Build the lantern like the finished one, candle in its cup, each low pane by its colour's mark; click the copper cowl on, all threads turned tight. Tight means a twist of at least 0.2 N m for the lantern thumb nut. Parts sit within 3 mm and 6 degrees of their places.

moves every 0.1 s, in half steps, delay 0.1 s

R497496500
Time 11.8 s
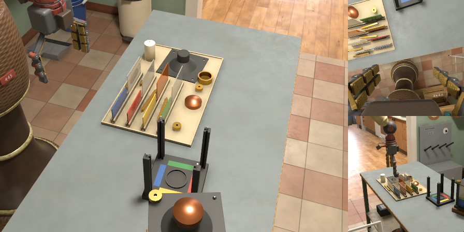C546 R434653442499600501452500412132e370513485

B502500500
B508499500
B516497500
B523496500
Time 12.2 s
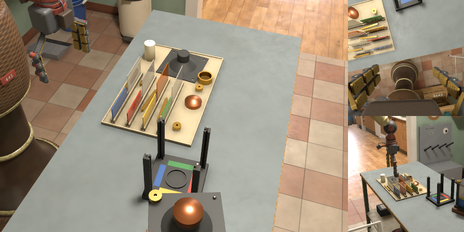C546 R436652440499600500452500412132e373513483

B529496500
B534495500
B536495500
B536495500
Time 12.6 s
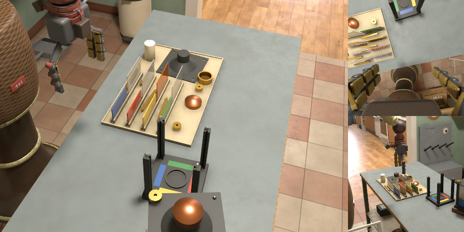C546 R448653431499600501452500412132e384513474

R494496502 B534495500
B531495500
B525496500
B519498500
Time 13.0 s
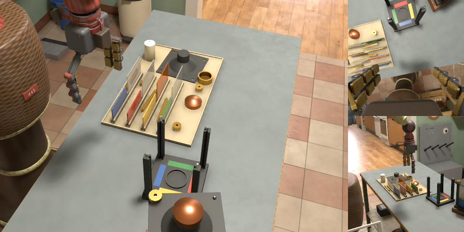C546 R459653423499600501452500412132e394512467

B511499500
hold
hold
hold
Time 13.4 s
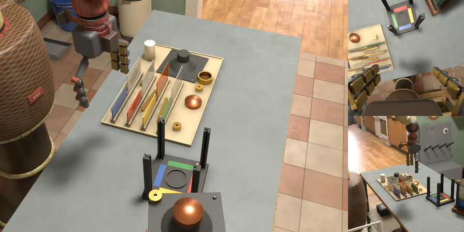C546 R461653422499600500452500412132e396512465

hold
hold
R500482500
R502464506500502500460
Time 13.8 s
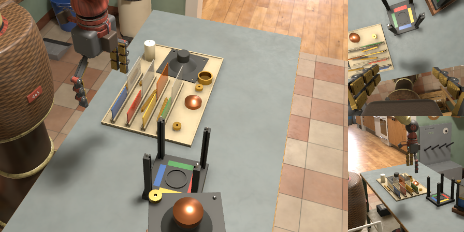C546 R461653421499600501452500412132e397513465

R510460518500508500460
R522470531500514500460
R539494548500520500500
R556518563502526499500
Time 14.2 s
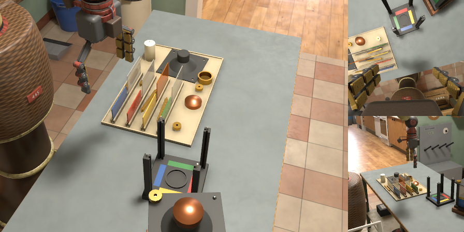C546 R466646428499600500444499417132e396511469

R564536572502530499500
R565540576502532499500
R565540579500532497500
R563538580502532496500
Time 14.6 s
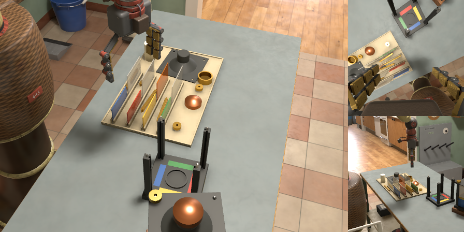C546 R479654442498600500428498431131e405514471

R565538579502532496460
R566540578503534497460
R566540578503534497460
R566540578502532496460
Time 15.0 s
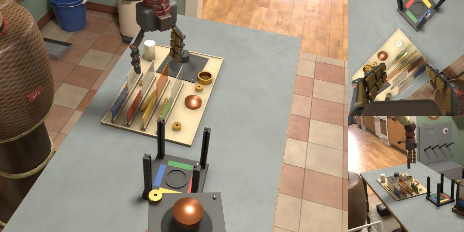C546 R496664461498600500411499454097e421523477

R566540578502532496468
R565538579502534499500
R566538578502534499500
R566540578502534496500
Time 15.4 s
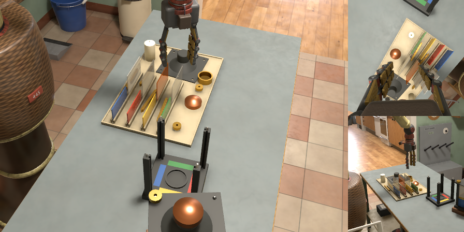C546 R511673478499600500403499478065e434532484

R566540578502534496500
R566540578502532496500
R564544575502532499500
R558552568502530499500
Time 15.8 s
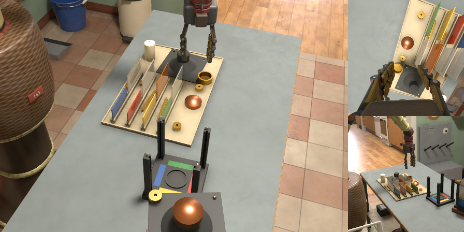C546 R525683495499600500400499502065e446545493

R544562552502522496500
R527568532502514496500
R512554514502508496500
R501538502
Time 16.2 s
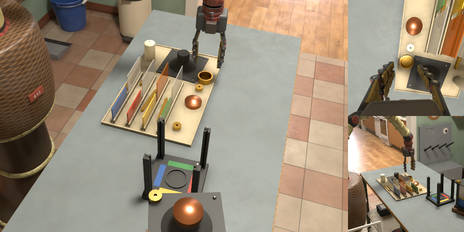C546 R533697504500600500401500515065e454557497

R497516497
R496504498
hold
R497496500500500500500
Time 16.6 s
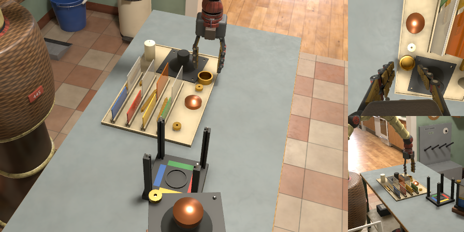C546 R533700504501600500401501515065e454558497

hold
R497498497
R495512497500506500500
R493526495500510500500
R493538495500512500500
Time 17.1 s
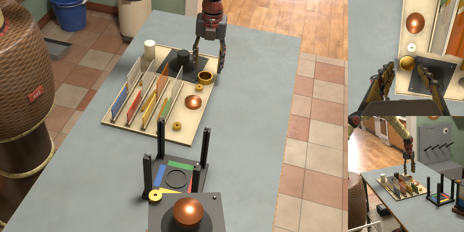C546 R533701503500600500401500517065e455559497

R495538497502510499500
R496534498
R497524500
R497512500
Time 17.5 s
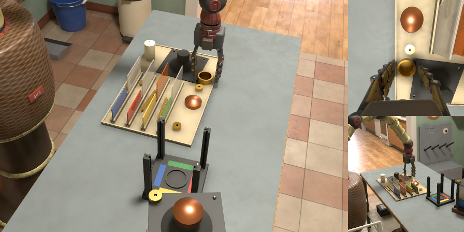C546 R532711503500600501403500523065e458566497

hold
hold
R496496498500500500480
hold
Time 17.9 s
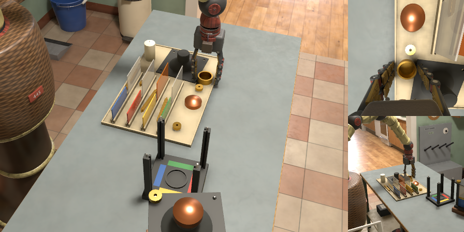C546 R532712503501600501403500523065e458566497

hold
hold
hold
hold
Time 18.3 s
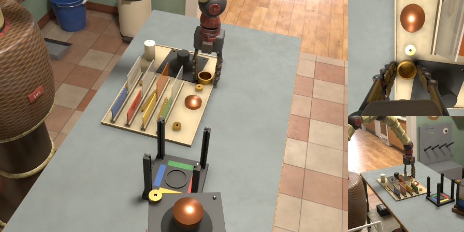C546 R532712503500600501403500523054e458566497

hold
hold
R497496500500500500493
R497496500500500500504
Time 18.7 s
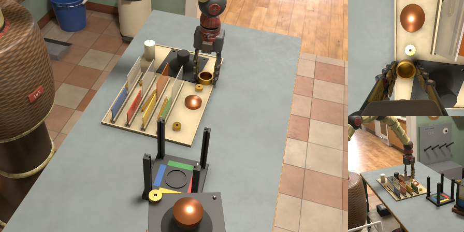C546 R532712503500600501403500523050e458566497

hold
hold
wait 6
R494492500
hold
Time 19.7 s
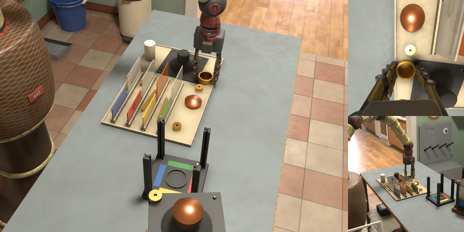C546 R532712503500600501403500523050e458566497

hold
hold
hold
R499486498
R496474498
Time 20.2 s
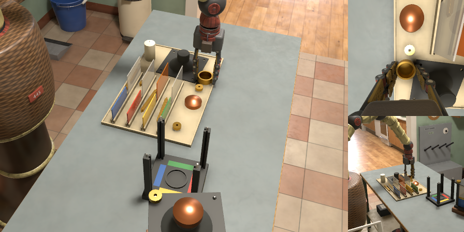C546 R532711503500600501403500523050e457565497

R496458495
R495444491
R492428478
R487420461
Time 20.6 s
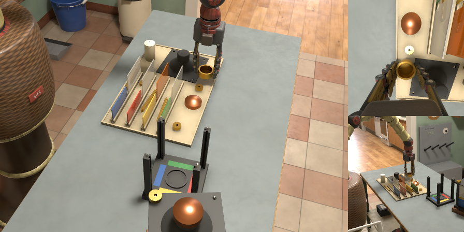C546 R531700500501600500403500523050e454557495

R484424438500502500500
R478436419
R473448407
R474456401498500501500
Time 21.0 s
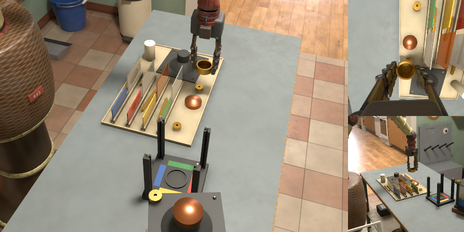C546 R528688487501600501403501524050e448549489

R474460401
R472462403
R472460403
R472460403498502501500
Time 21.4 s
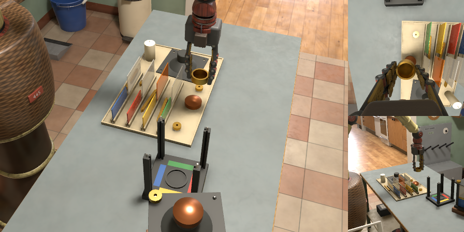C546 R522680466501600501403500524050e443542479

R474460401
R474460401
R472458403
R471460401
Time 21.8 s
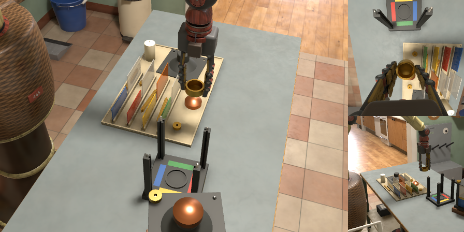C546 R517671442500600501403500525050e436537466

R471460401
R474460401
R474460401497502500500
R473460404
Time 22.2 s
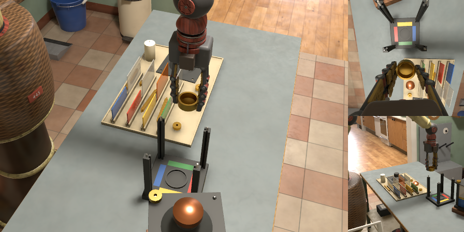C546 R511663421500600500403500525050e431535457

R473462410
R477470417
R481488435
R485506452
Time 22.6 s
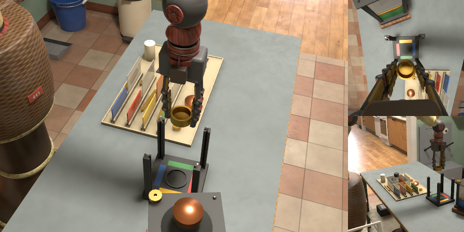C546 R507658403500600500403500526050e428535450

R491520474
R495524488
R496514498
hold
